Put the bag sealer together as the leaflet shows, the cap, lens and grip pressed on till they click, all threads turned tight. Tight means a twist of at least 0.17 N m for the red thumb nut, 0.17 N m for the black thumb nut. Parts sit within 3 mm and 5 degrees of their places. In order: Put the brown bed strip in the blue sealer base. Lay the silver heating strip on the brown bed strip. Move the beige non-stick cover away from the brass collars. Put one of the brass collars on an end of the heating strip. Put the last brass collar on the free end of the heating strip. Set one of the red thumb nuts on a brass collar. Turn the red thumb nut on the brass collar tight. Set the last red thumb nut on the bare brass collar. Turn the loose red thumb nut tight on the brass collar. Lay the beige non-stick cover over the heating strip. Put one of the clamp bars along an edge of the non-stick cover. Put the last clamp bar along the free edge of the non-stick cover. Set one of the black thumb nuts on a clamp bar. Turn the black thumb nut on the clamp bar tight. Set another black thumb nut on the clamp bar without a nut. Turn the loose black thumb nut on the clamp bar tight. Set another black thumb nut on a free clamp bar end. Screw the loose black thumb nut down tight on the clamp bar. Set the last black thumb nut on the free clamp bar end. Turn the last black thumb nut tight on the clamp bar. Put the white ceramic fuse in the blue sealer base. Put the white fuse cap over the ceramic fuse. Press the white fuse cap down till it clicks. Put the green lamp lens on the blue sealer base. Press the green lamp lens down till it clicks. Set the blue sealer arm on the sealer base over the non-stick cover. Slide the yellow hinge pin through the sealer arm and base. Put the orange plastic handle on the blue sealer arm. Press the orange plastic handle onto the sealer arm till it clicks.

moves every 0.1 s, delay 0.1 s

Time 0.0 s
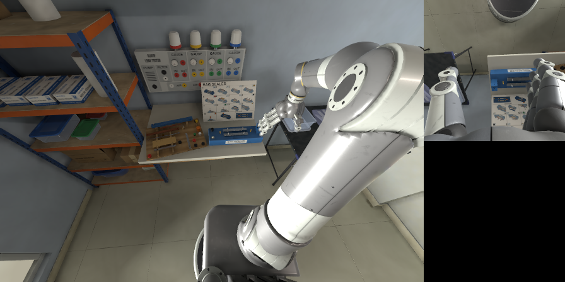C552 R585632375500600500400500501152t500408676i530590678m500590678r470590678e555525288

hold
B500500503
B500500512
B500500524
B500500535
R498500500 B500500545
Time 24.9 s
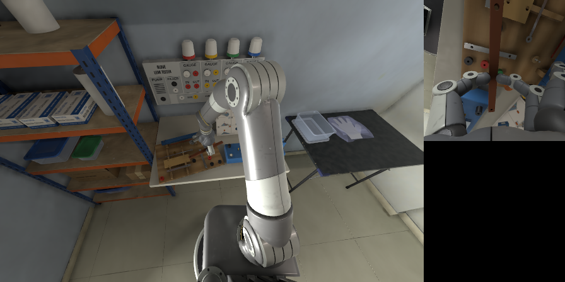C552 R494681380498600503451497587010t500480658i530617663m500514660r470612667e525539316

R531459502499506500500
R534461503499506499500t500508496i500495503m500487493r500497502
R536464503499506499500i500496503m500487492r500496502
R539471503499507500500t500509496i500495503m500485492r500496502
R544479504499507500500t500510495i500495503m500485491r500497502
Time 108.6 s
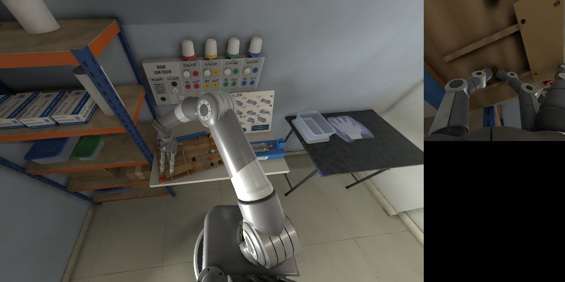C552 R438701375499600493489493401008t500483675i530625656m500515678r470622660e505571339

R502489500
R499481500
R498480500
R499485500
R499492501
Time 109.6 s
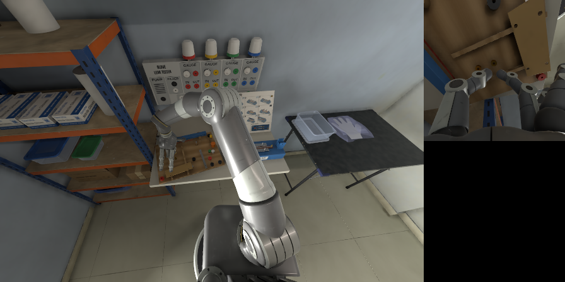C552 R438692375499600493489493401008t500483676i530625656m500515678r470622660e507566336

R500482500
R500484500
R500491500
R500497500
hold
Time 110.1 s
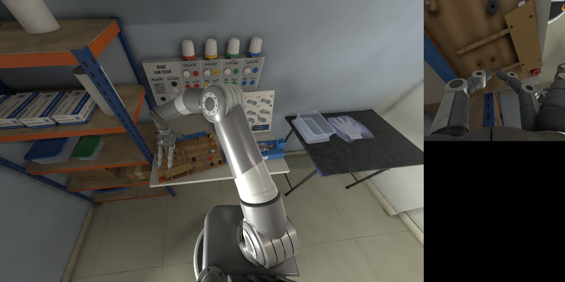C552 R438685375499600493489493401008t500483676i530625656m500515678r470622660e508562334

hold
Rm500501500
Rt500489505m500511504
Rt500465508m500531506
Rt500449506m500554504
Rt500438497m500554500
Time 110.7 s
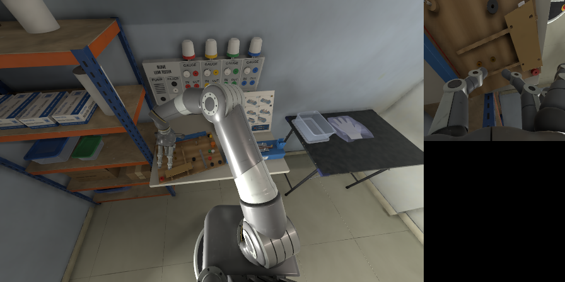C552 R438685375499600493489493401064t500456683i530625656m500544685r470622660e508562334

Rt500453493m500543495
Rt500472493m500527493
Rt500487495m500514495
Rt500493498
hold
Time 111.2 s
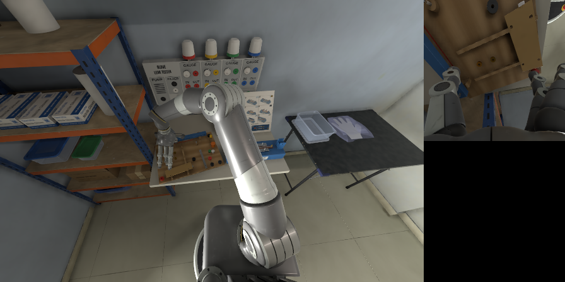C552 R438685375499600493489493401152t500410677i530625656m500590678r470622660e508562334

R500496500t500497499
R500492500
R501487501
R501485501500501500500t500504499m500495500r500503497
R500484501500502500500t500512500m500488500
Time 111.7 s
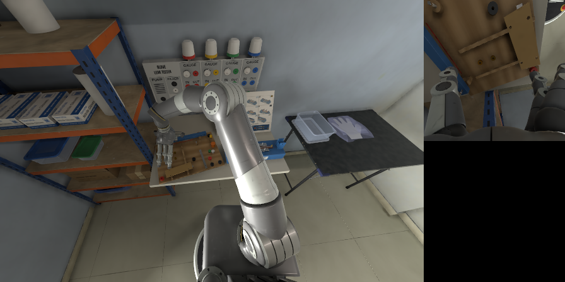C552 R438680376499600493489493401152t500408676i530625656m500589678r470622660e509560333

R499484502500502500500m500488500
R499487503499503500500t500510500m500489500
R500491503499504500500t500508500m500489500
R500492504500504500500t500507500m500489500
R500492504500503500500t500506499m500489500
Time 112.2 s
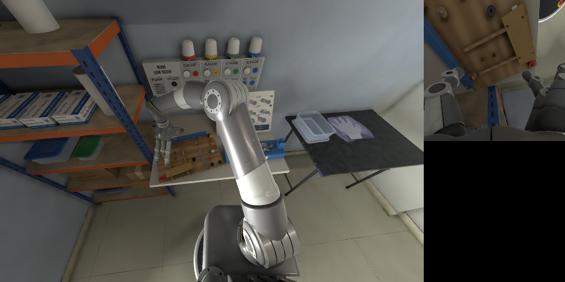C552 R438673377499600493482493402122t500424677i530625656m500569678r470621660e510558331

R500493505500503500500t500507499m500489500
R500495506500504500500t500507499m500489500
R499497507500504500500t500508500m500489500
R499499507500504500500t500509500m500488500
R499502507500503500500t500509500m500488497
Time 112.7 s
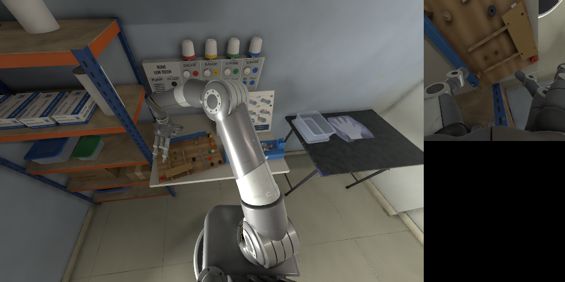C552 R437671381498600493475493403096t500434676i530625656m500553678r470621660e509558332

R500504506500503500500t500509500m500488492
R500506504499504500500t500509500m500488486
R500507502500504500500t500510500m500488485
R500508501500503500500t500510500m500490490
R500509501500503500500t500510495m500490495
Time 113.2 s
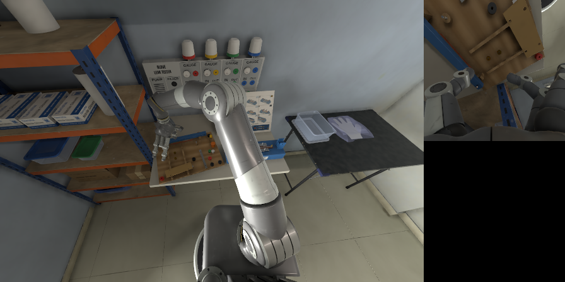C552 R437674383498600492469492405062t500447676i530625656m500533661r470621660e508561333

R500509501500504501500t500512489m500490499
R500509501500504501500t500512485m500495500
R500509501500504500500t500513486m500495500
R500509501500504500500t500510491m500495500
R500509501500503500500t500507496
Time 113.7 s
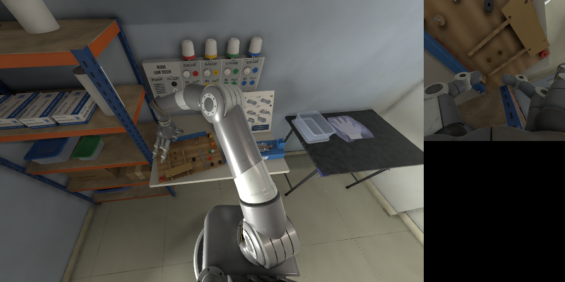C552 R437679383497600492462492408033t500466659i530625656m500523660r470621660e508563335

R500509501500503500500t500505499
R500509501500504500500t500505501
R500509501500504500500t500508501
R500509501500503500500t500506500
R500509502500503501500t500505500
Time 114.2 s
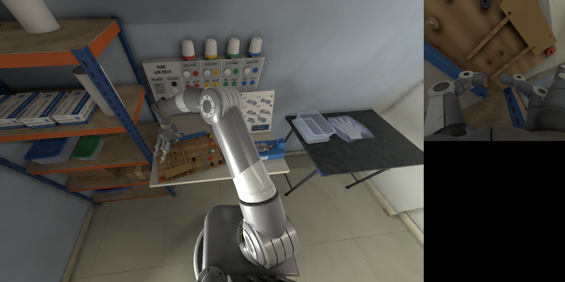C552 R437685384497600492456492411022t500475658i530625656m500520660r470621660e506566336

R500509502500504501500t500500499i500499501m500497499r500503497
R501509501499504500500t500502500m500501500
R500509501500503500500m500501500r500505496
R500509501500504500500r500503497
R501509501500504500500r500504496
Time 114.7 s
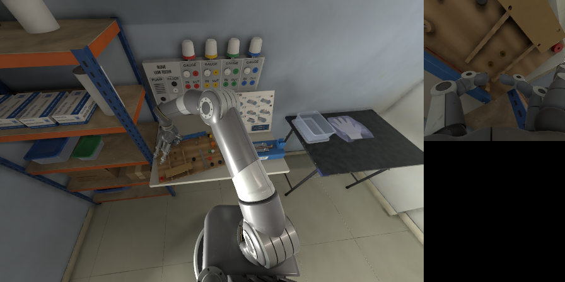C552 R437690385496600492449491414019t500477658i530624657m500520660r470623658e506569338

R501510501500503500500
R500510500500502500500r500501499
R499509501500502501500
R500507501
R501506500500501500500
